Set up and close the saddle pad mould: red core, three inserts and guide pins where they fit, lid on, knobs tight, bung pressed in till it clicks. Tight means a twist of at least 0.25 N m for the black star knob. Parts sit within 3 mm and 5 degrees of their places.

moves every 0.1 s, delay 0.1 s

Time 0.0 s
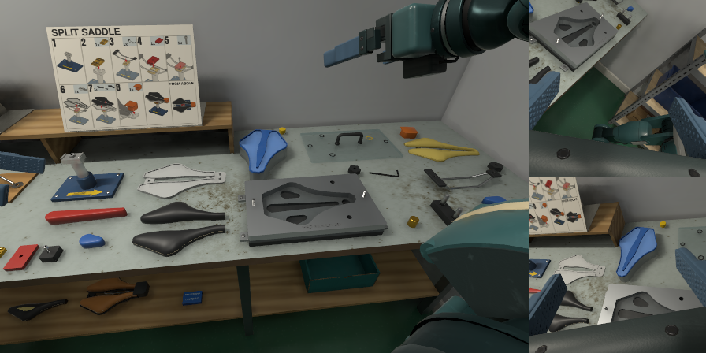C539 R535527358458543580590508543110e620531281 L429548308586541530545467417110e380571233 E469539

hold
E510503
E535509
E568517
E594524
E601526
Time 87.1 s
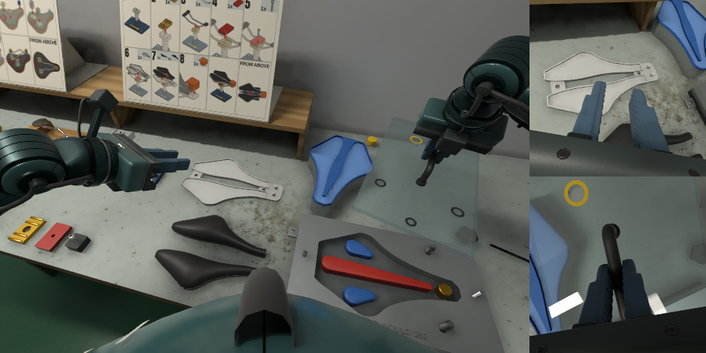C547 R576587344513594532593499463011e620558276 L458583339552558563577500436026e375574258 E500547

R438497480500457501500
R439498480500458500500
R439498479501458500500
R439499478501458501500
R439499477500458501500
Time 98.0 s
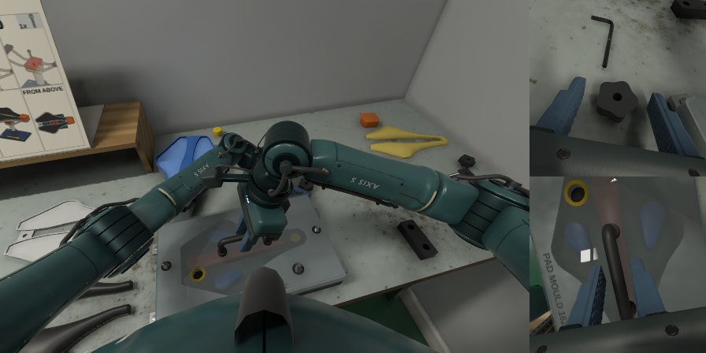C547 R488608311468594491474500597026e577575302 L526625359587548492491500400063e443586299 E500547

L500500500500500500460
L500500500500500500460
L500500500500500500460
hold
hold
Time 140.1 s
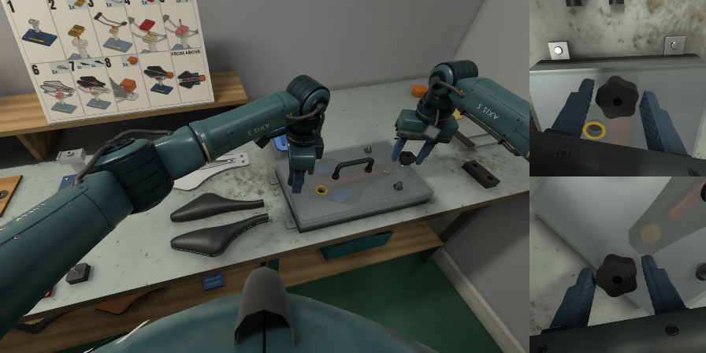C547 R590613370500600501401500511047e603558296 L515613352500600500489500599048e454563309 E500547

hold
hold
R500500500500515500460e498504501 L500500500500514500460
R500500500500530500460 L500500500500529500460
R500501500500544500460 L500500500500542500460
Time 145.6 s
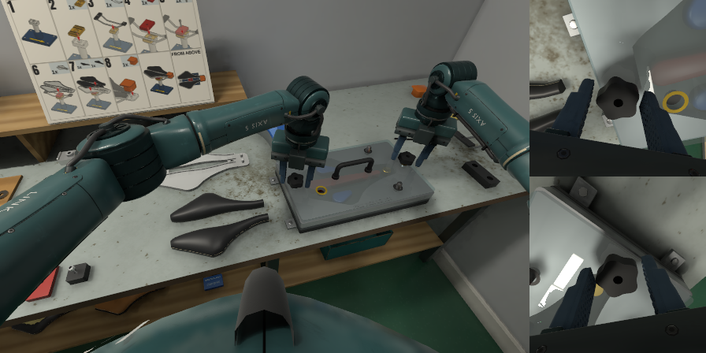C547 R590613370500600499595500469047e598565296 L515614352500600500600500497048e453558311 E500547

R500500500501482500500 L500500500500473500500
R500500500500492500500 L500501500500488500500
hold
L500500500
R499500500500500500460 L500500500500501500460
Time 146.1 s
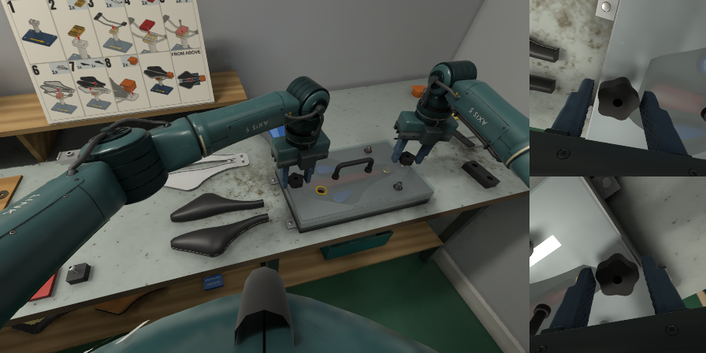C547 R590613370500600499600500491047e599565296 L515614352500600500595500530048e453559311 E500547

R500500500500505500460 L500500500500509500460
R500500500500513500460 L500500500500522500460
R500500500500521500463 L499500500500536500461
R500500500500526500500 L500500500500547500500
R500500500500530500500 L500500500500553500500
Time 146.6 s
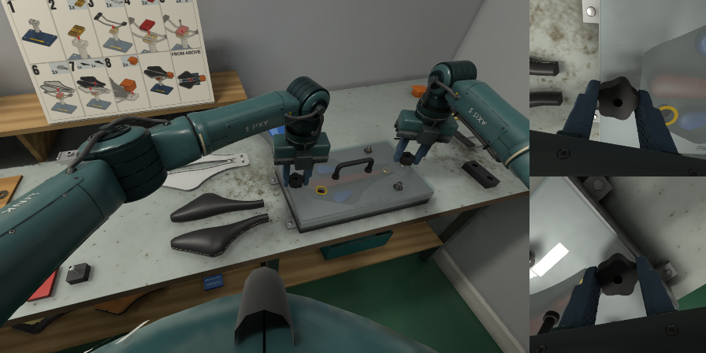C547 R590613370500600499595500469036e598565296 L515614352500600500600500491036e453558311 E500547

R500500500500531500500e497506499 L500500500500555500500
R500500500500531500500 L500500500500555500500
R500500500500531500500 L500500500500556500500
R500500500501531500500 L500500500500556500500
R500500500501531500500 L500500500500555500500
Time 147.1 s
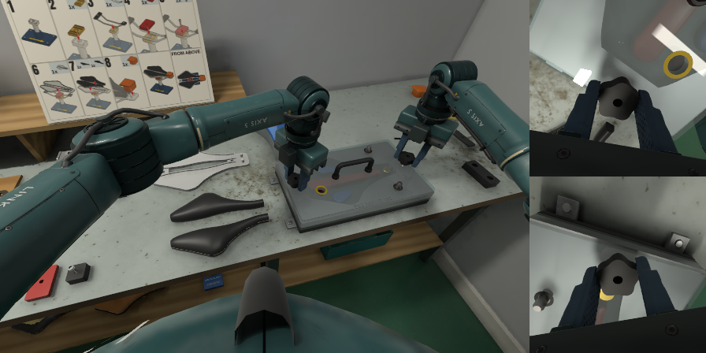C547 R590613370500600499563500422036e597567296 L516614352500600500544500410036e452555312 E500547

R500500500500531500500 L500500500500555500500
R500499500500531501500 L500500500500555500500
R500499500500531501500 L500500500500556500500
R500499500500531500500 L500500500501556500500
R500499501500531500500 L500500500501555500500
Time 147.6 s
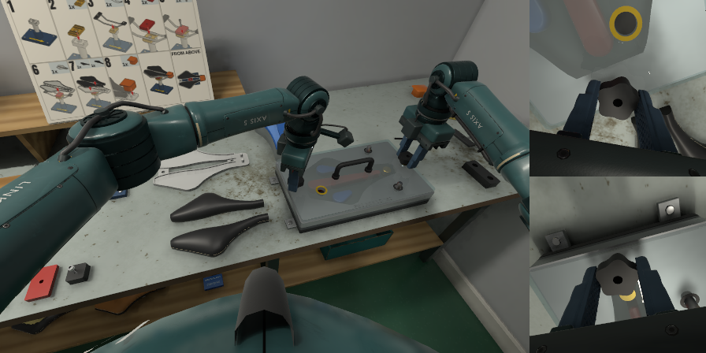C547 R590613370500600500510500401036e596569296 L516614352500600500446500416036e452553312 E500547

R500499501500531500500 L500500500500555500500
R500499501501530500500 L500500500500555500500
R500499501501531500500e495506500 L500500500501556500500e499501500
R500499501500531500500 L500500500501556500500
R500499501501531500500 L500500500500555500500
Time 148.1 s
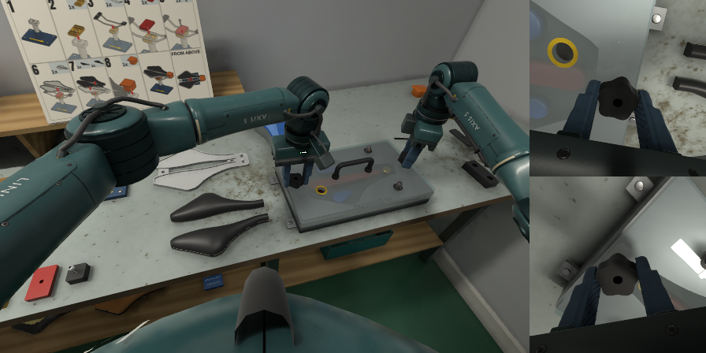C547 R590613370500600500454500411036e594571296 L515614352500600500400500503036e452552312 E500547

R500499501501528500500 L500500500500549500500
R500499501501523500511 L500500500500542500512
R500500500500495500500 L500500500500492500500
L500500500500475500500
hold
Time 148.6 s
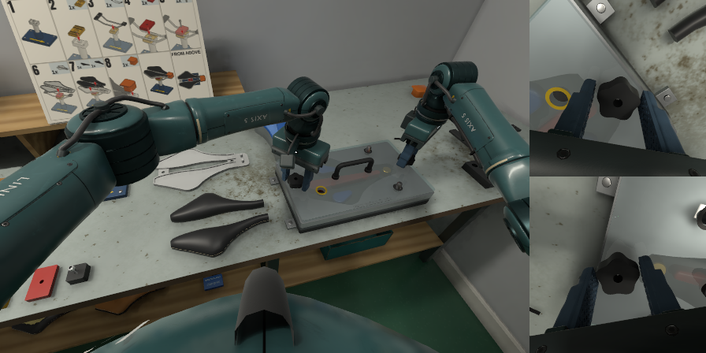C547 R590613370500600500436500424047e594572296 L516614352500600500409500541048e453552312 E500547

hold
hold
R500500500500511500460
R500500500500522500460
R500500500500532500460
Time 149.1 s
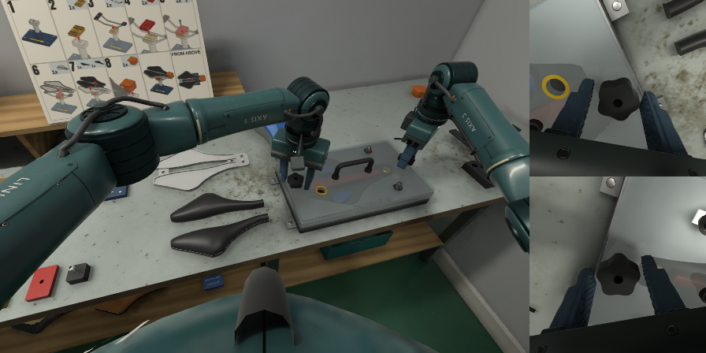C547 R590614370500600500425500434038e593572296 L516614352500600499408500540048e452552312 E500547

R500500500500538500462
R500500500500535500500
R500500500500498500512
hold
hold
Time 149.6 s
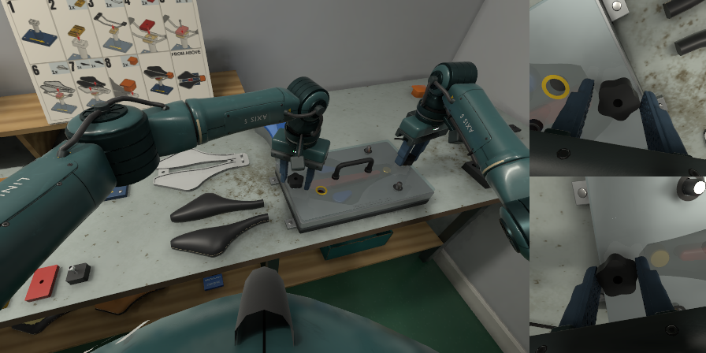C547 R590614370500600500410500456035e593573296 L516614352500600499408500540048e453552312 E500547

hold
hold
L500500500500500500503
R500500500500500500503
hold
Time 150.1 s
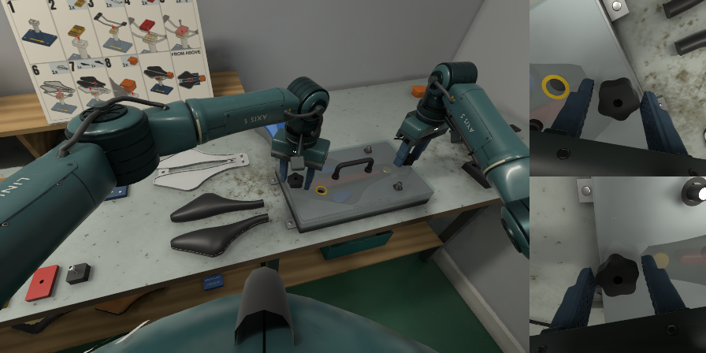C547 R590614370500600500410500456050e593573296 L516614352500600499408500540051e453552312 E500547

hold
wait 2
R500500500500487500497 L500500500500487500497
R500500500500473500500 L500500500500472500500
R500500500500460500500 L500500500500460500500
R500500500500452500500 L500500500500452500500
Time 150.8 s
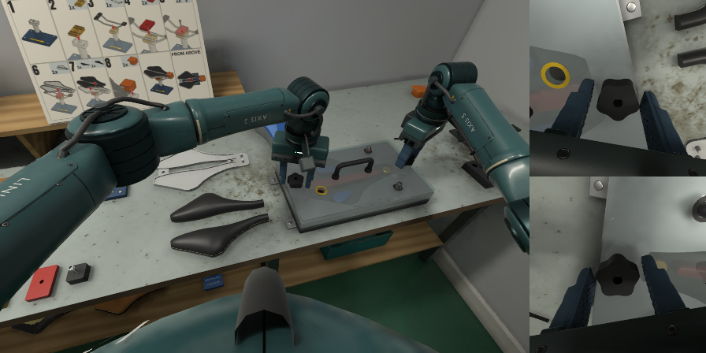C547 R590614370500600500432500427047e594571296 L516614352500600500400500505048e452552312 E500547

R500500500500448500500 L500500500500449500500
R500500500500449500500 L500500500500449500500
R500500500500456500500 L500500500500456500500
R500500500500466500500 L500500500500466500500
R500500500500481500500 L500500500500481500500
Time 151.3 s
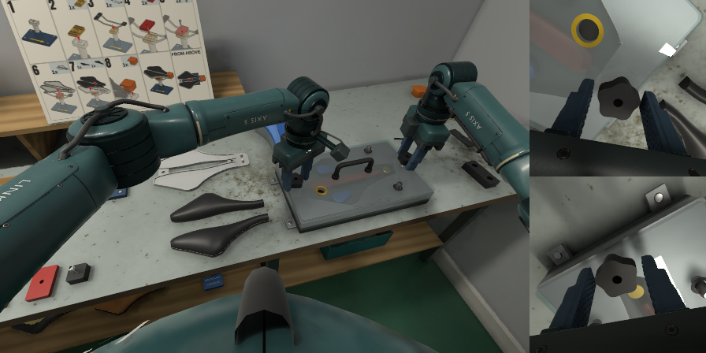C547 R590614370500600499509499400047e597568296 L516614352500600500429500429048e452553312 E500547

R500500500 L500500500500493500500
hold
hold
R500500500500500500460 L500500500500501500460
R500500500500500500460 L500500500500500500460
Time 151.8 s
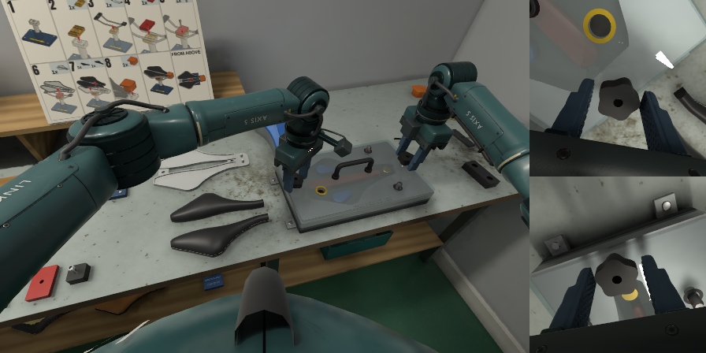C547 R590614370500600500514500401042e597568296 L516614352500600500434500425042e452553312 E500547

R500500500500500500460 L500500500500500500460
R500500499500500500490 L500500500
R500500499500502500490 L500500500500502500500
R500500499500510500490 L500500500500510500500
R500500499500518500500e497505500 L500500500500518500500
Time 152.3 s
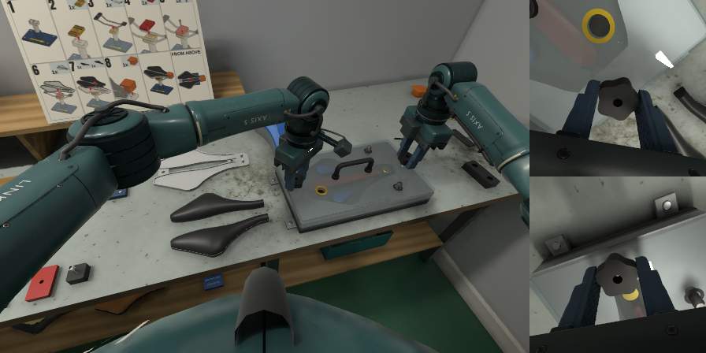C547 R589614370500600500510500400036e597568296 L516614352500600499430500428037e452553312 E500547

R501500500500495500500 L500500500500496500500
R501500500500487500500
hold
hold
hold
R501500500500509500500 L500500500500508500500
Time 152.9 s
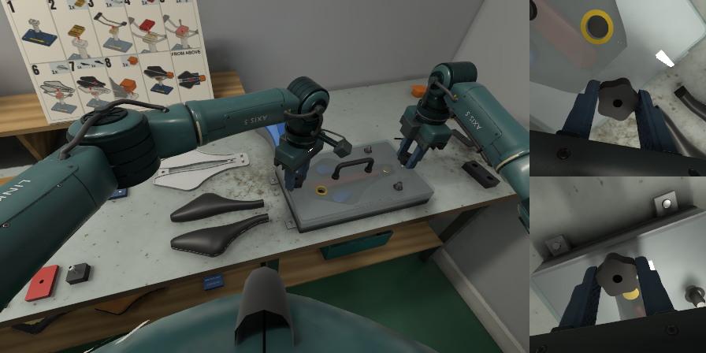C547 R589613370500600500513500401035e596569296 L516614351500600499432500427037e452553312 E500547

R501500500500518500500 L500500500500517500500
R500500500500524500500 L500500500500524500500
R500500500500524500500 L500500500500525500500
R500500500500519500500 L500500500500519500500
R500500500500499500500 L500500500500499500500
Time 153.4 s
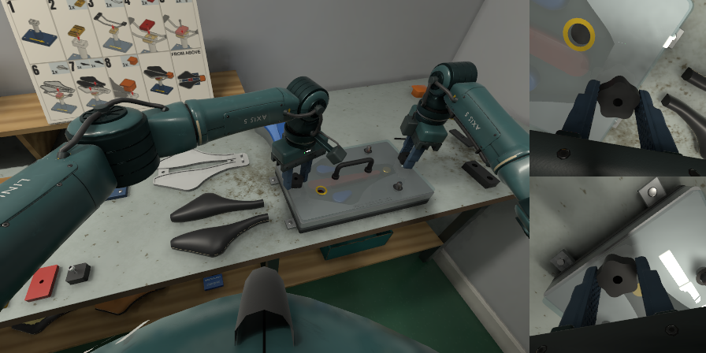C547 R590614370500600500480500402035e596570296 L515614352500600499412500453036e452552312 E500547

hold
hold
hold
hold
R500500500500508500500 L500500500500507500500
R500500500500517500500 L500500500500517500500
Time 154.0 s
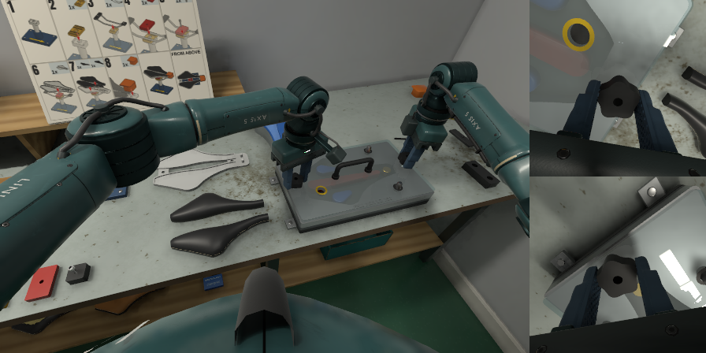C547 R590614370500600500481500402035e596569296 L515614352500600500413500451036e452552312 E500547

R500500500500524500500 L500500500500525500500
R501500500500525500500 L500500499500526500500
R501500500500520500500 L500500499500520500500
R500500500500514500500 L500500499500513500500
R499500500500510500500 L500500500500510500500
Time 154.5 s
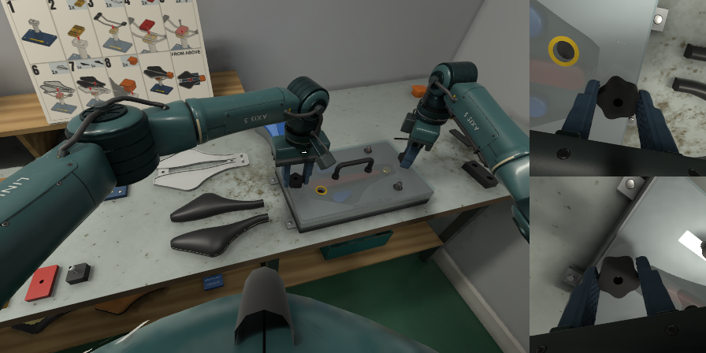C547 R590614370500600500450500414036e595570296 L516614352500600499402500483037e452552312 E500547

R500500500500509500500 L500500500500510500500
R500500500500509500500 L500500500500510500500
R500500500500510500500 L500500500500510500500
R500500500500515500500 L500500500500515500500
R500500500500521500500 L500500500500521500500
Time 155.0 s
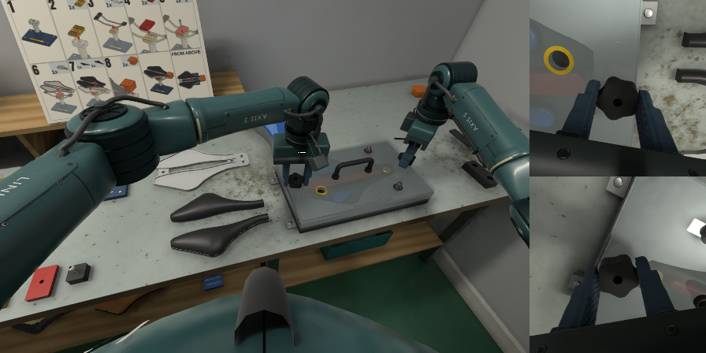C547 R590614370500600500434500424036e595571296 L516614352500600499400500502037e453551312 E500547

R500500501500524500500 L500500500500524500500
R499500501500525500500 L500500501500524500500
R500500501500520500500 L500500500500520500500
R500500500500513500500 L499500499500513500500
R500500500500510500500 L499500499500510499500
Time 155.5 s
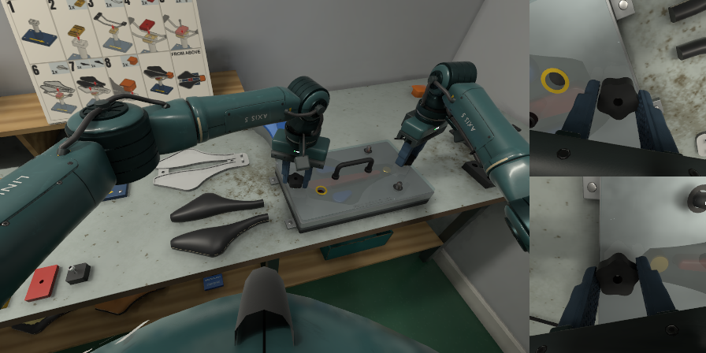C547 R590614370500600500413500450036e593572296 L516614352500600500406500535037e452551313 E500547

R500500500500509500500 L499500500500510500500
R500500500500509500500 L499500500500509500500
R500500500500509500500 L499500500500508500500
L499500500500506500500
hold
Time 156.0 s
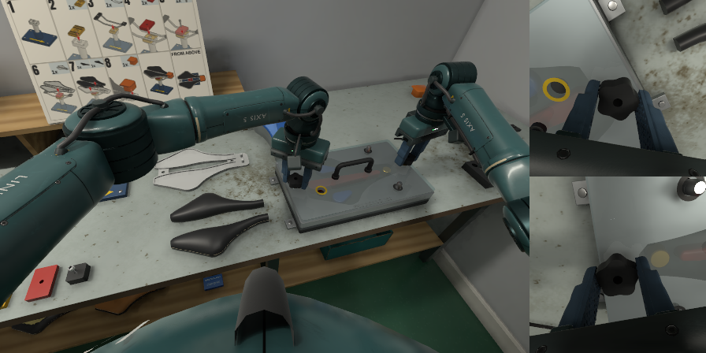C547 R590614370500600500408500462036e593572296 L516614352500600500412501547037e452551313 E500547

hold
R500500500500507500500 L500500500500507500500
R500500500500512500500 L500500500500512500500
R500500501500509500500 L499500500500509500500
R500500501
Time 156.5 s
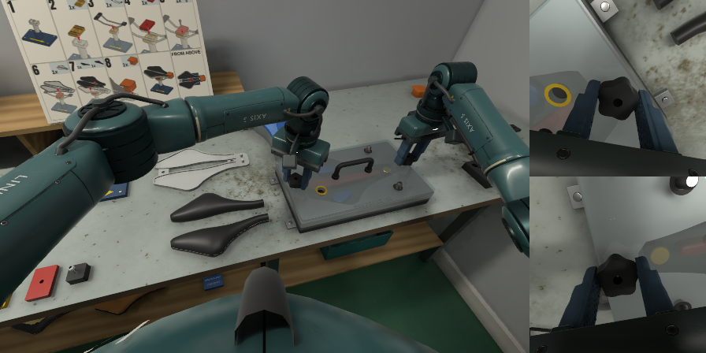C547 R590614370500600500404500470035e593572296 L516614352500600500417501556036e452551313 E500547

hold
hold
R500500501500502500515 L500500500500501500515
hold
hold
L500500500
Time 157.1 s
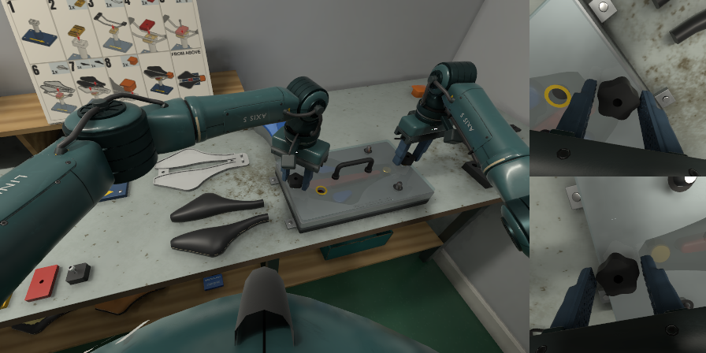C547 R590614370500600499404500472050e593572297 L516614352500600500417501556051e452551313 E500547

hold
hold
R500489499 L500490500
R501478499500498500500 L499478498500499500500
R503474499499487498500 L497467489498494501500
R504478498497473496496e500489505 L495462478496487502500
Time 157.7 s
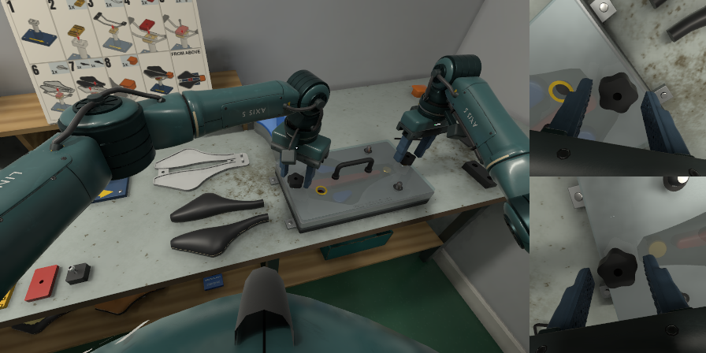C547 R590608370500600500405500469050e594569297 L515608351500600499416501555051e450547313 E500547

R506484498496462494500e505486503 L493460465493479502500
R507489497496455494500e511483501 L490460456491472503500
R509492497495453493500e515480498 L487463451489466502500
R508492497495452493500 L484467451488462501500
R508492498496453493500 L482476455486460499500
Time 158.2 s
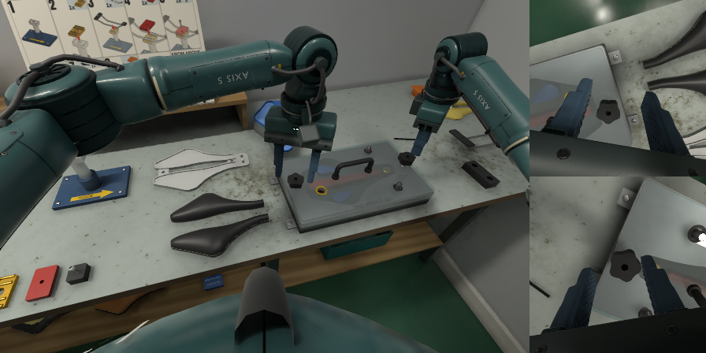C547 R594600369514599497453504412046e599561298 L510587330501599485401503510051e437540314 E500547

R507492500498453493500 L482484460486459497500
R507492500500453493500 L481492466487459495500
R507491500501454493500 L481496472487460494500
R506491501503456493500 L481498479488461493500
R505491502504456494500 L480499486490462492500
